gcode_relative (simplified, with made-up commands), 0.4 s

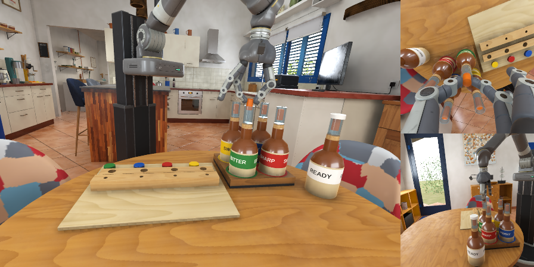R 676 -87 305, -3 -1 -100, -91 -42 4, 15, tips 0 -21 176, 30 94 176, 0 18 178, -30 100 174. Camera 936 -707 348, -58 77 -26, 79 61 5

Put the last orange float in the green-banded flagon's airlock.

G91 G1 X-1.3 Y-0.3 Z-2.6 A0.0 B0.0 C0.3 S0.4
M100 (middle) 0.0 1.6 0.8
